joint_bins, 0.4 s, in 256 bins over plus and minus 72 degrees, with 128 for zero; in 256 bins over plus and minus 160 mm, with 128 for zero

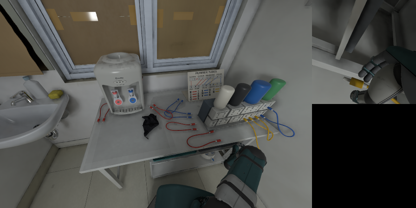R joints 40 91 76 -77 -69, 568 -465 513, 25 -95 -21, 94 18 29, 30, tips 15 25 124, 21 69 125, 4 70 126. Torso joints 437. Base. Camera 22 190 1397, 73 15 -66, 20 -98 0

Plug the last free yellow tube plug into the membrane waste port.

128 126 129 132 128 53 129 131 128 128 125 128 128 124 127 128 128 128 128
